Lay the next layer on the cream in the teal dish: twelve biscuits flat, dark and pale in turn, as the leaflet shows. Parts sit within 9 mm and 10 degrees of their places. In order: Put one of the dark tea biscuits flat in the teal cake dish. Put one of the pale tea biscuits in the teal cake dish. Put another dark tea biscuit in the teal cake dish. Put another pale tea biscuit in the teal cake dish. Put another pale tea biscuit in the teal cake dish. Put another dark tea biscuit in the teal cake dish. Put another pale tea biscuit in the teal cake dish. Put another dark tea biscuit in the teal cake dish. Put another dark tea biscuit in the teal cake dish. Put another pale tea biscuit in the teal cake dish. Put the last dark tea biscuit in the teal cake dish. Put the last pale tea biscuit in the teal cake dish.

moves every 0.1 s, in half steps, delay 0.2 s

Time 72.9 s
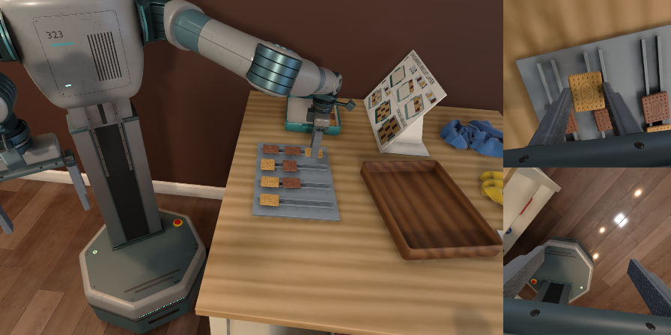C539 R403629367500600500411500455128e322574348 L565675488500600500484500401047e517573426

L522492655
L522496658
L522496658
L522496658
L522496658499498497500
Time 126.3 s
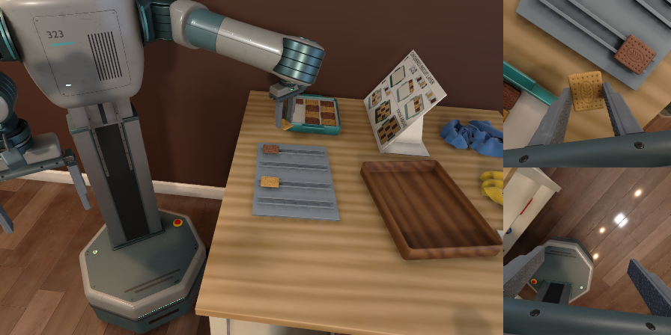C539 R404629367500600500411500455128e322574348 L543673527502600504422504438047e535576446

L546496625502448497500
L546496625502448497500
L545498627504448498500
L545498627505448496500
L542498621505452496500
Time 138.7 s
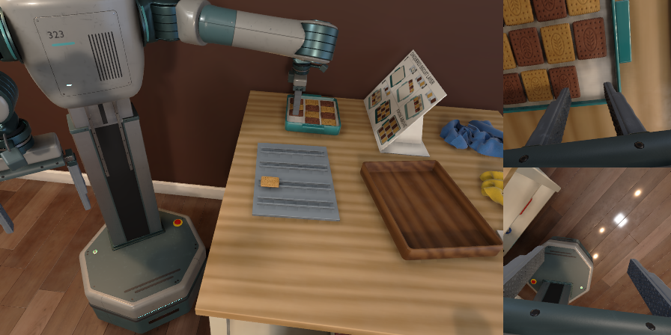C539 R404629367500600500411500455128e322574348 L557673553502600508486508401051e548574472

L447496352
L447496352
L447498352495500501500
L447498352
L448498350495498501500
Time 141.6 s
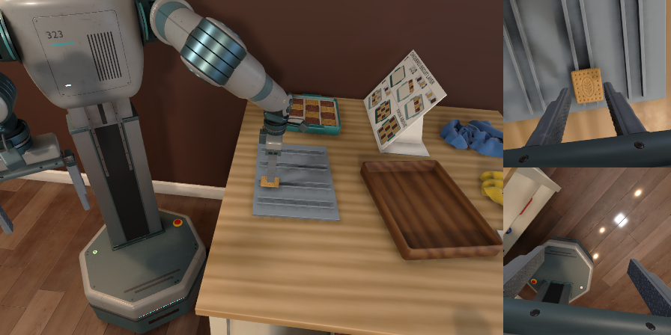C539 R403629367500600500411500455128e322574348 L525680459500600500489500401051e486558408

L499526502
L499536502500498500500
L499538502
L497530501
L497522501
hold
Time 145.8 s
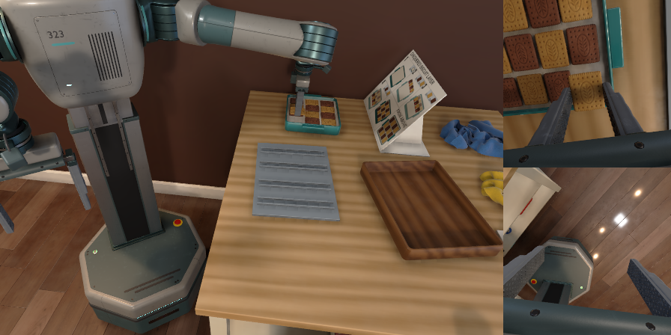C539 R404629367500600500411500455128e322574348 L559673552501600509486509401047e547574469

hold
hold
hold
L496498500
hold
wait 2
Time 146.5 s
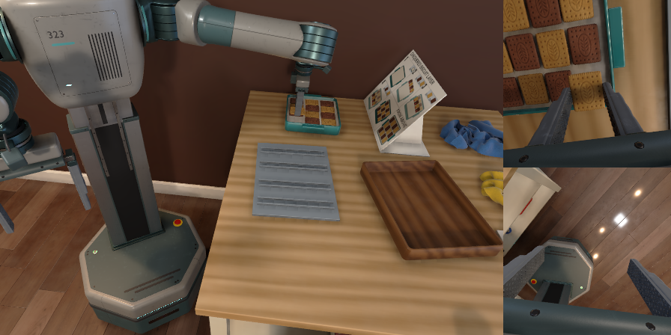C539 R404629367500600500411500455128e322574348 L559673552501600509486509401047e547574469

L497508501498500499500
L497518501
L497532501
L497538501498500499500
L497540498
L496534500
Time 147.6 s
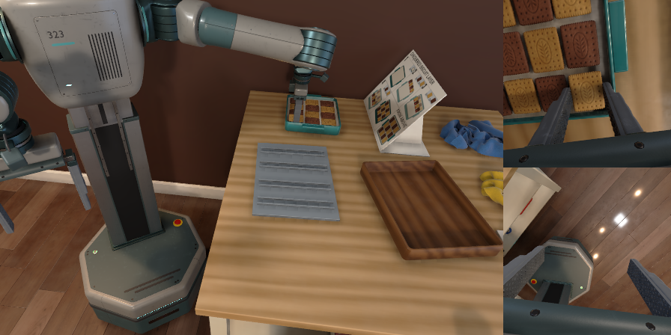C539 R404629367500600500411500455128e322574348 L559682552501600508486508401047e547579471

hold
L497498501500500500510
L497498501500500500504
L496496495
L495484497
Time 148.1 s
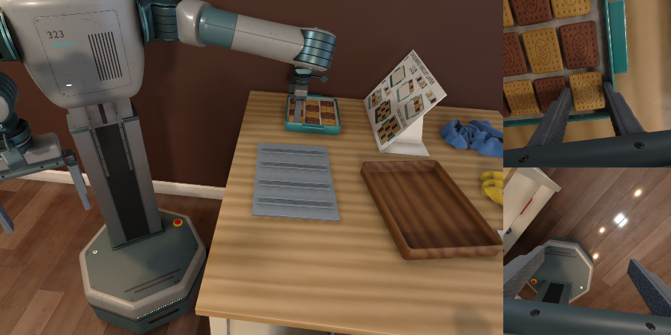C539 R404629367500600500411500455128e322574348 L559683553501600508486508401056e547579472

L497468501
L500446500498502492500
L503428499498502485500
L505410499497502470500
L510398499495502462500
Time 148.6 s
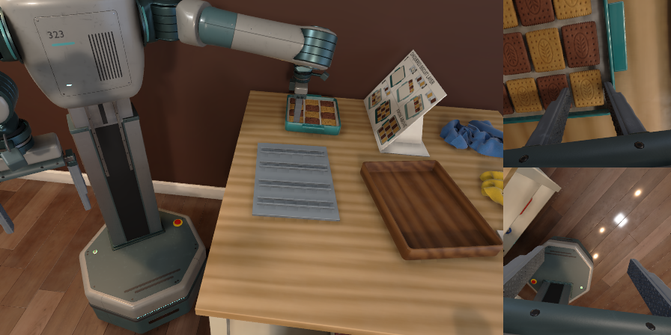C539 R404629367500600500411500455128e322574348 L559680552502600508486508401051e547577471

L509398501493504456500
L509406501494504459500
L506426501494502466500
L506444501497502475500
L502466501
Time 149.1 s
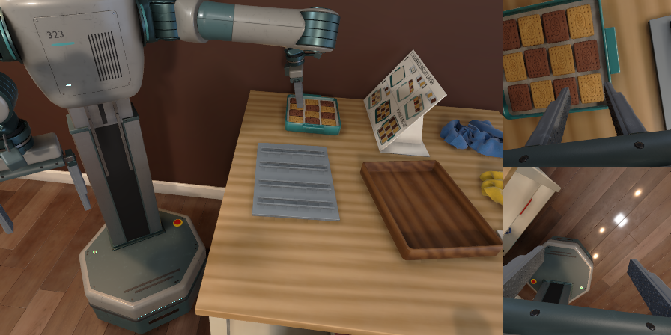C539 R403629367500600500411500455128e322574348 L561662551524597504485508401051e547565471

hold
hold
hold
hold
hold
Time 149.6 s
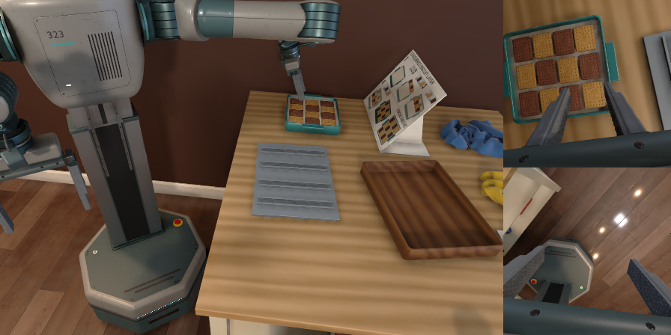C539 R404629367500600500411500455128e322574348 L562655551535594502485508401051e547561472

hold
hold
hold
hold
hold
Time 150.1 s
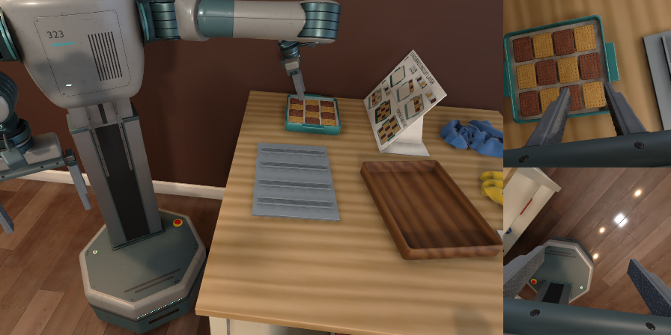C539 R404629367500600500411500455128e322574348 L561655552535594502485508401051e547561472

hold
hold
hold
hold
hold
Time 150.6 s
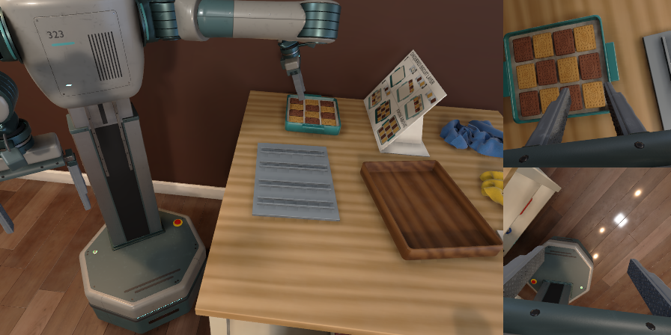C539 R404629367500600500411500455128e322574348 L561655552535594502485508401051e547561472

done
